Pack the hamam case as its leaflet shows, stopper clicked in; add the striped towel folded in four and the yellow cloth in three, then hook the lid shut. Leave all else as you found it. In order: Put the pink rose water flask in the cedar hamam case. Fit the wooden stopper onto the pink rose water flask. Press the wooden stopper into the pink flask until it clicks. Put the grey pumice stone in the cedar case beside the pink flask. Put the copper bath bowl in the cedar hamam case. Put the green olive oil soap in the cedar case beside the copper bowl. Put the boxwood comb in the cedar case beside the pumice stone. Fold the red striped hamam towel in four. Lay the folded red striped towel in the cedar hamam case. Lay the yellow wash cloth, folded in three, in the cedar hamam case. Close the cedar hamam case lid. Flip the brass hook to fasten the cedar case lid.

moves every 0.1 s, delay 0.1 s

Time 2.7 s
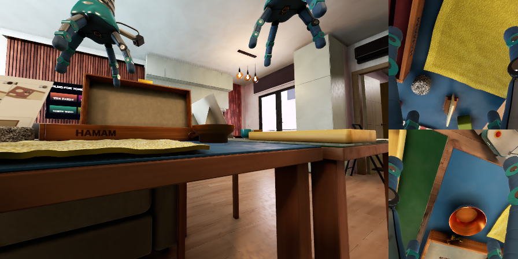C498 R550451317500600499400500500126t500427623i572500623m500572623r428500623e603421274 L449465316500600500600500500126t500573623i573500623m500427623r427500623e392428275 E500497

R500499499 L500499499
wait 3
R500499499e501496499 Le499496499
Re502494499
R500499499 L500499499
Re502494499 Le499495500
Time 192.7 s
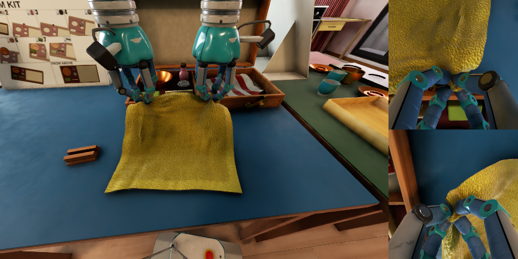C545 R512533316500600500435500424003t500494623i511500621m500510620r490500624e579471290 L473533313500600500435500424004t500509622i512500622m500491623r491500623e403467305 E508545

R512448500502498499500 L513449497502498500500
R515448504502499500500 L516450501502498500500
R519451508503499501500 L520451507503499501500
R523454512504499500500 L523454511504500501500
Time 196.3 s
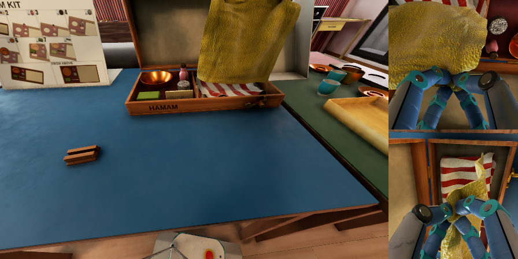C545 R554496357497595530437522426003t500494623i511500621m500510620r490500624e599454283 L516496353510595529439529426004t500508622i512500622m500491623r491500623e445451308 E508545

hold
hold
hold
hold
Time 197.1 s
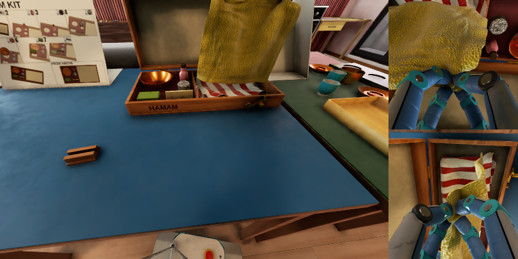C545 R554496357497595530437522426003t500494623i511500621m500510620r490500624e599454283 L516496353510595529439529426004t500508622i512500622m500491623r491500623e445451308 E508545

hold
hold
R500501501 L499504501
R500506503 L499511503
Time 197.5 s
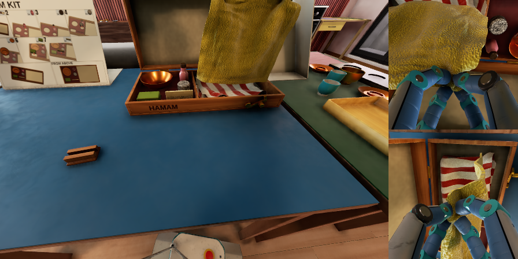C545 R554497358497595531437522426003t500494623i511500621m500510620r490500624e598454284 L516497354510595529439529426004t500508622i512500622m500491623r491500623e445451308 E508545

R499516509501500500500 L498519509
R499523515502500500500 L498524515502500499500
R498524524505501501500 L497525524505500498500
R497521532508500501500 L495521532508500497500
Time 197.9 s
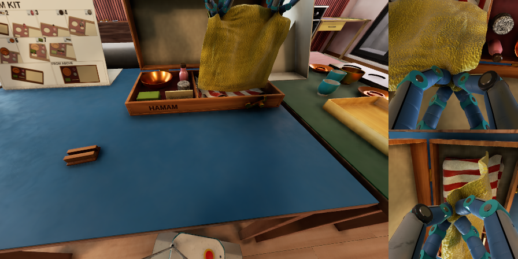C545 R553506365496594534436524427003t500494623i511500621m500510620r490500624e594460286 L515507361511594532439532427004t500508622i512500622m500491623r491500623e446457308 E508545

R496519536510500501500 L494520536509500497500
R497520535510500500500 L495520535509500497500
R498525525508500500500 L496524526508500498500
R499528511506500500500 L498529512506500499500
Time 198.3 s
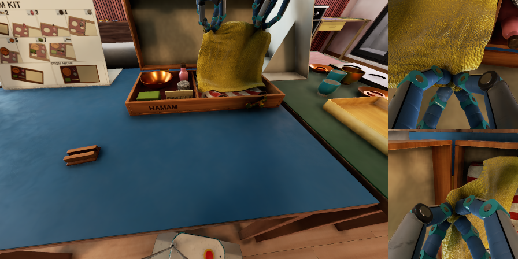C545 R551516379495589545437532430002t500494623i511500621m500510620r490500624e584467289 L513517375515589543441543432004t500508622i512500622m500491623r491500623e448464308 E508545

R502528491502501500500 L501528491502500500500
R503526474497500500500 L502526473497500501500
R504523464495500500500 L503522464495500501500
R504520461494500500500 L504520462494500502500
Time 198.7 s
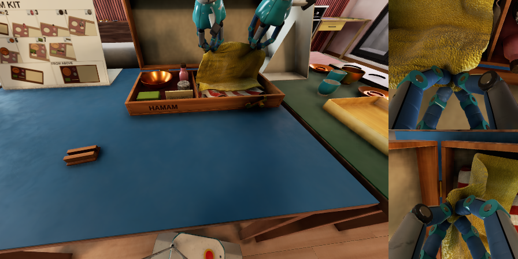C545 R552528371496590543437531429002t500494623i511500621m500510620r490500624e592472286 L514529367514590541441541431004t500508622i512500622m500491623r491500623e445469309 E508545

R505519460493500500500 L504519461493500502500
R505519461493500499500 L504519462493500502500
R503521467493500499500 L503521469494500502500
R502523478494501499500 L502522479495500502500
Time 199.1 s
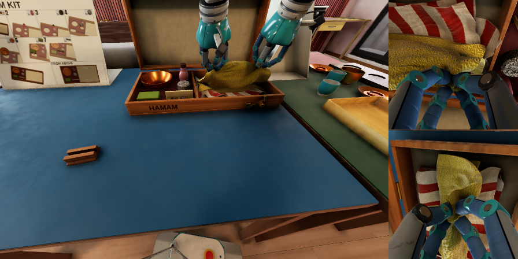C545 R554537355497594534437525426002t500494623i511500621m500510620r490500624e602475283 L516539352511594532439532427004t500508622i512500622m500491623r491500623e444473309 E508545

R501520499496501500500 L500518500496500501500
R499515517498500500500 L497514518
R497513525 L496512526500500500500
R497512526 L496512527
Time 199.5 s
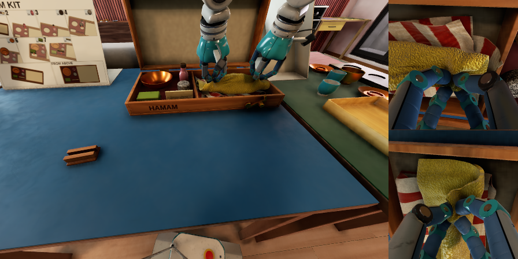C545 R554546360497595530437521426002t500494623i511500621m500510620r490500624e594480285 L515546356510595529439529426004t500508622i512500622m500491623r491500623e448478307 E508545

R499511524499500499500 L497510524500500501500
R499510521498500499500 L497509521499500501500
R500509517497500499500 L498509516499500501500
R500507510496501499500 L498507510498500501500
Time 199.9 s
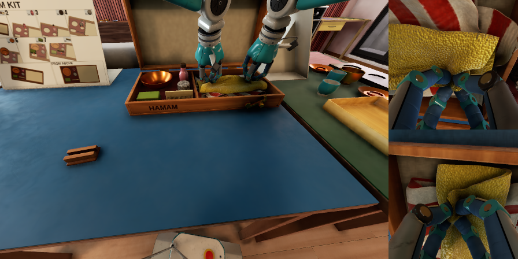C545 R552551369497596527437519425002t500494623i511500621m500510620r490500624e577484288 L515552365509596527439527426004t500508622i512500622m500491623r491500623e457482304 E508545

R501504503497501499500 L498503504
hold
hold
hold
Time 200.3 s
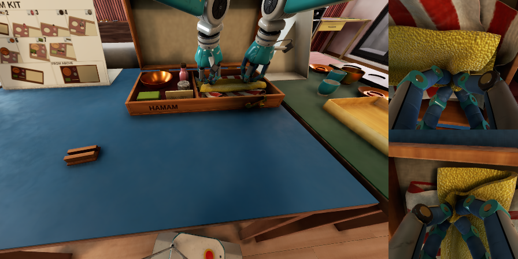C545 R552552370497597524437517424002t500494623i511500621m500510620r490500624e568485288 L514553366509596526439526425004t500508622i512500622m500491623r491500623e461484302 E508545

Rt500529474i465500467m500468470r540500458 L499498501t500473478i464500465m500538461r539500460
Rt500511489i482500486m500484488r522500481 Lt500490491i480500484m500520483r521500482
Rt500487499i507500500m500509501r493500497 Lt500512500i506500498m500492498r492500497
Rt500478500i517500502m500519503r482500499 Lt500520502i517500501m500481500r481500500
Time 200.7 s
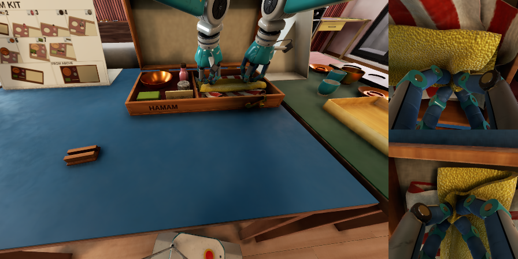C545 R552552370498597524437517424007t500491622i512500620m500511619r488500622e568484288 L514553367509596526439525425008t500511620i513500621m500489622r489500622e461484302 E508545

Rt500477501i519500503m500521504r480500500 Lt500521503i518500502m500479501r479500501
Rt500486501i519500503m500516503r484500501 Li515500502
Rt500496500i514500501m500506501r494500500 Lt500504501i505500501m500494501r494500501
Ri510500501m500500501r499500501
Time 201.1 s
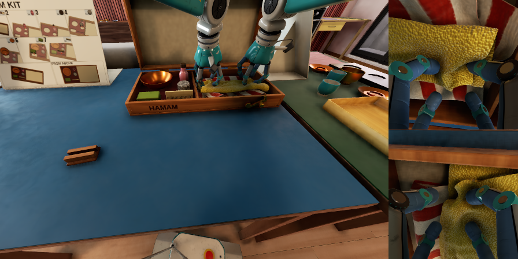C545 R553552370498597524437517425047t500470623i531500623m500530623r470500623e568484288 L514553367508596526439526425047t500530623i530500623m500470623r470500623e461484302 E508545

Rt500502500 Lt500498499i497500499m500502499r503500499
R501498500i503500500m500499500 L500498500t500492498i489500497m500510497r511500497
Ri500500501r501500500 L499498500t500489496i485500495m500515495r516500495
R499499500i498500500 L499498500t500493498i490500497m500510497r510500497
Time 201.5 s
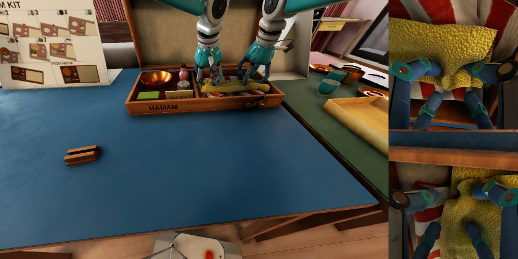C545 R553552371498597524437517425044t500471623i536500623m500529623r471500623e567484288 L514553367509596526439526425031t500523621i521500621m500478621r479500621e461484302 E508545

R500499500i497500500 Li496500499m500504499r504500499
R500498500i496500500 L500499500t500501501i501500501m500499501r499500501
Ri496500500 L499499500i503500502m500497502r497500502
Ri496500500e486500499 L499498500t500502501i503500502m500497502r497500502
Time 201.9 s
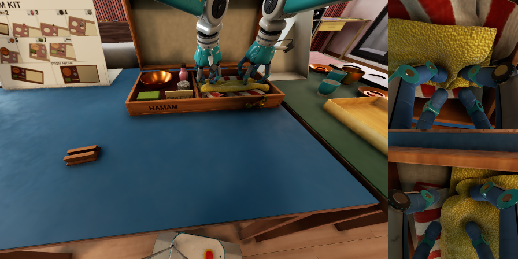C545 R553552371498597524437517425044t500471623i532500624m500529623r471500623e565484288 L514553367509596526439526425026t500521621i518500621m500481620r482500621e461484302 E508545

R500495500i496500499e490499501 L499495500i503500502m500497502r497500502
R500490499i496500499e508496503 L500489499t500501501
R501482499e530491505 L500482498m500498501r498500501
R500475495i499500500 L500475494t500505501i507500501m500493501r493500501
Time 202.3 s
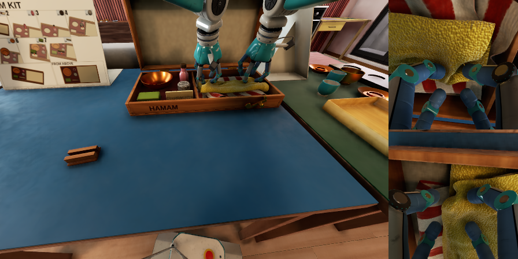C545 R553548372498597524437518425044t500471623i528500623m500529623r471500623e568482289 L514549367509596526439526425030t500523622i521500622m500479622r479500623e459481303 E508545

R501471488 L500471489t500506501i508500501m500493501r492500501
R501467482i501500500 L500467483500499500500
R500468475499501501500 L499467477499497499500i503500500m500497500r497500500
R495471468498504501500 L488469473498490499500
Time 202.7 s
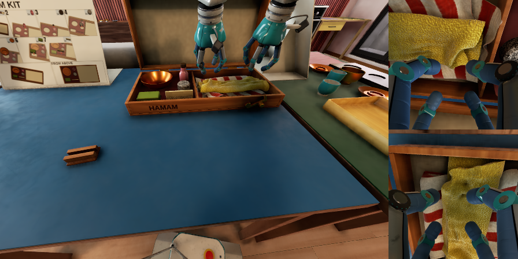C545 R554536364498597524436517425044t500471623i529500623m500529623r471500623e588474288 L514536361508596526440526424042t500528623i528500623m500472623r472500623e449472308 E508545

R490476463496506501500 L475471471496483498500
R486483461495508501500 L465476471494476498500
R483489461495511501500 L460480473493472498500
R483491460494512501500 L458481473493471498500
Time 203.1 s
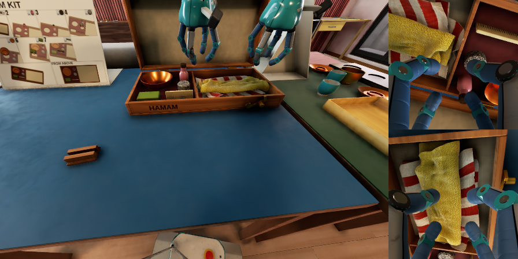C545 R549528348500598518427513433044t500471623i529500623m500529623r471500623e597468285 L500525349503598521469521407043t500528623i528500623m500471623r472500623e432464310 E508545

R484491460494511502500 L457481473493471497500
R483491460494511502500 L456481473493470497500
R484491461494512501500 L457481473494470498500
R483491460494512501500 L457481473493470498500
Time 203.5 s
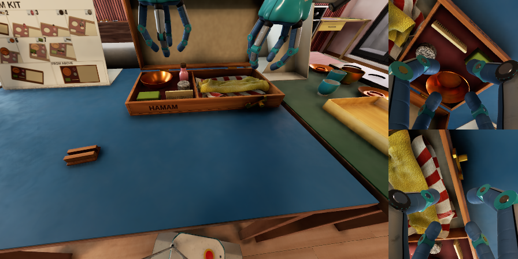C545 R542525331501600510416506446044t500471623i529500623m500529623r471500623e600466284 L481518337499599512513512402043t500528623i528500623m500471623r472500623e412459307 E508545

R484491461494511501500 L458482474493471498500
R485491463494510501500 L459483476494472498500
R486492467495509501500 L465484478494475498500
R490494476496507501500 L474488484495482499500
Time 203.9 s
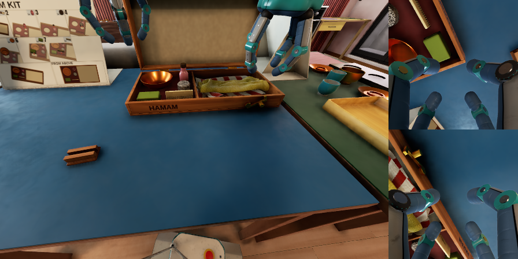C545 R535522315501600502409501459044t500471623i529500623m500529623r471500623e601464284 L463511327500600503552502414043t500528623i528500623m500471623r472500623e395455301 E508545

R494496485498505500500 L484492490497489500500
R498498493 L493496495499495500500
R499499497
R500499499
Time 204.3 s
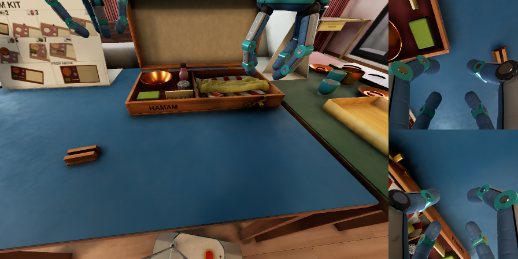C545 R534521311501600500407501463044t500471623i529500623m500529623r471500623e600464284 L459509324500600500560500420043t500528623i528500623m500471623r472500623e391454298 E508545

L500498499500500500500
L500498499 B500500499
B500500492
B500500479
L501499499 B500500463
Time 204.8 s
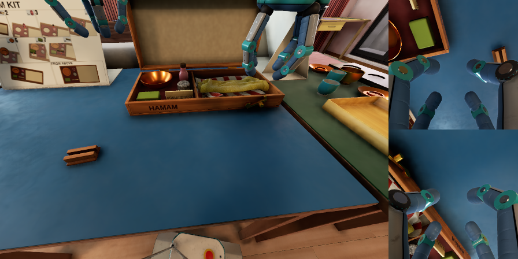C545 R534521311501600500407501463044t500471623i529500623m500529623r471500623e601464282 L459509324500600500560500420043t500528623i528500623m500471623r472500623e392454299 E508545

R501498498 B500499450
R501499499 L501499500 B500497440
B500495432
R501499500 L501499501 B500493430
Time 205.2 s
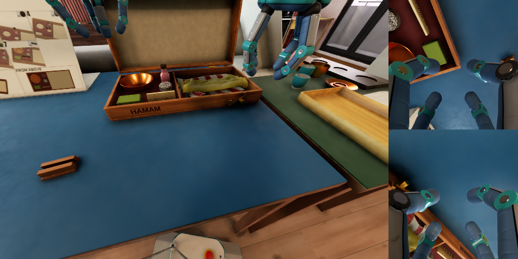C545 R534521311501600500407501463044t500471623i529500623m500529623r471500623e602464281 L459509324500600500560500420043t500528623i528500623m500471623r472500623e394454301 E508545

B500491431
L500499500 B500488436
R500499500 B500485441
B501483451
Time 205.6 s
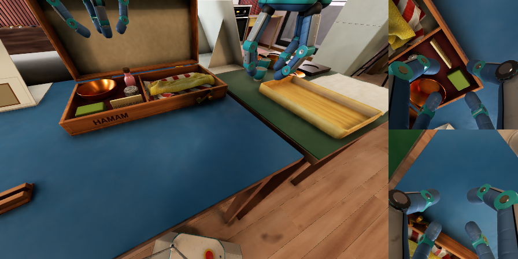C545 R534521311501600500407501463044t500471623i529500623m500529623r471500623e602464282 L459509324500600500560500420043t500528623i528500623m500471623r472500623e393454301 E508545

B502481464
B503479481
R499499500 L499499499
hold
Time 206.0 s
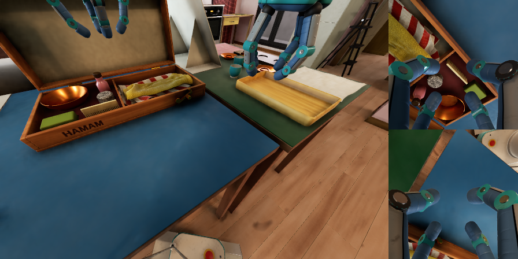C545 R534521311501600500407501463044t500471623i529500623m500529623r471500623e600464283 L459509324500600500560500420043t500528623i528500623m500471623r472500623e391454298 E508545

R499498498500500500500
hold
hold
L499499500
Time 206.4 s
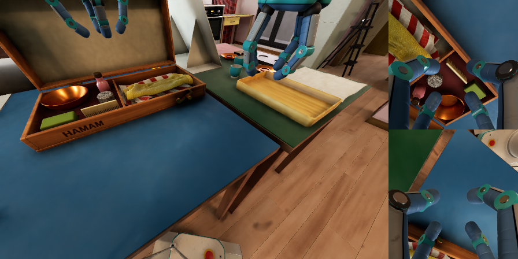C545 R534521311501600500407500463044t500471623i529500623m500529623r471500623e601464284 L459509324500600500560500420043t500528623i528500623m500471623r472500623e391454298 E508545

hold
hold
hold
R496502501502496500500t500501500i499500500m500498500r502500500 L498493503500496500500t500501500i501500500m500499500r499500500 B500500500
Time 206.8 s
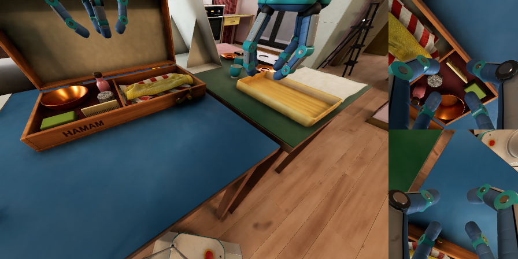C545 R534521311501600500407500463044t500471623i529500623m500529623r471500623e601464284 L459509324500600500560500420043t500528623i528500623m500471623r472500623e391454298 E508545

R490506504504492500500t500506498i492500497m500491497r509500497 L496487507501492500500
R481512507507485501500t500502499i497500499m500496499r504500499 L492482513502484499500t500501500
R473518512511478501500t500499501i501500501m500501501r499500501 L487480521502476499500
R468523515513474501500 L485479526502472498500
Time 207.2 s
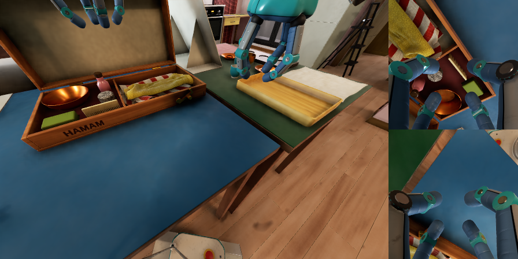C545 R528526314499600508415503448036t500475622i525500621m500524622r476500622e595467286 L456503329501600502574501432045t500529623i529500623m500471623r471500623e390451297 E508545

R466525516514472501500m500503501r497500501 L484479528503469498500
R465524516514472502500 L483480528503468499500
R466524516514471502500 L483482529503468499500
R468524515514473501500 L484483529503468498500
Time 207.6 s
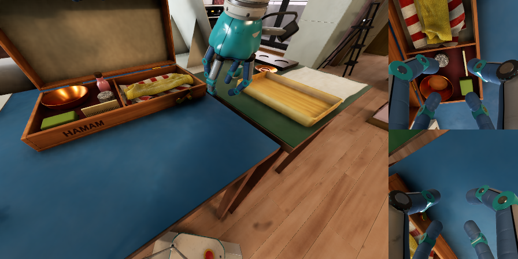C545 R513537322490596525443515419042t500472623i528500623m500527623r473500623e586474288 L449495341502600506596500473045t500529623i529500623m500471623r471500623e390448296 E508545

R471521513513476501500 L484483529503468499500
R479514509509482501500 L484483529503468499500
R488508506505489501500 L485484529504469499500
R495503503503495501500 L484484528504469499500
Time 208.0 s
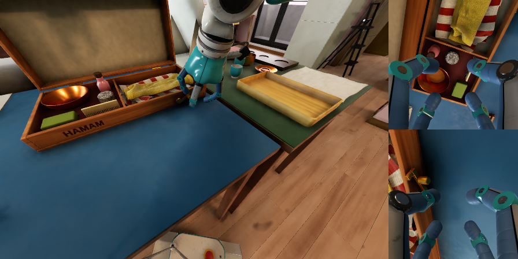C545 R502545328479591535471528409042t500472623i528500623m500527623r472500623e580479288 L442488355500600510598498521045t500529623i529500623m500471623r471500623e394446298 E508545

R499500500 L484485528503468499500e513493504
L484486529503468498500e516492505
L484486529504468498500
L484487528504468499500
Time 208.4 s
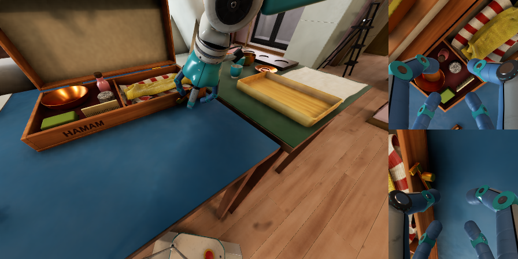C545 R501546328478591536473530409042t500472623i528500623m500527623r472500623e580480288 L436483368497599513577493564045t500529623i529500623m500471623r471500623e401443300 E508545

L484488528503469499500
L485490527503471499500
L485494524503473499500
L489498517502480499500
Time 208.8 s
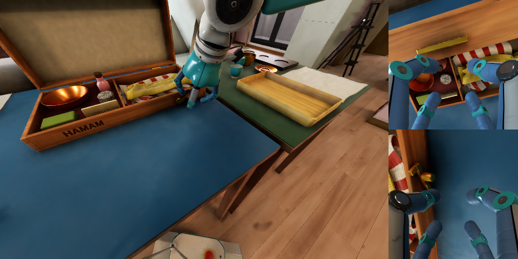C545 R501546328478591536473530409042t500472623i528500623m500527623r472500623e580480288 L429479380493599515540489591045t500529623i529500623m500471623r471500623e415443305 E508545

L493501509502488500500
L496501504
R499498499
L500499499500500500500
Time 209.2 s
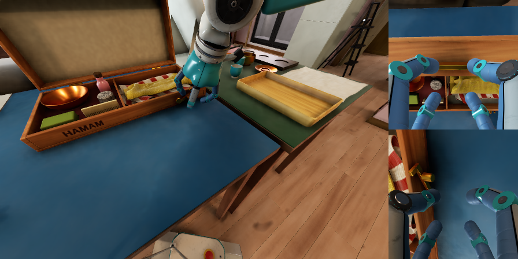C545 R501546328478591536473530409042t500472623i528500623m500527623r472500623e580480288 L426480384491598515525488596045t500530623i529500623m500471623r471500623e421444306 E508545

L500498499
hold
hold
L500504498t500496500i496500500m500504500r505500500
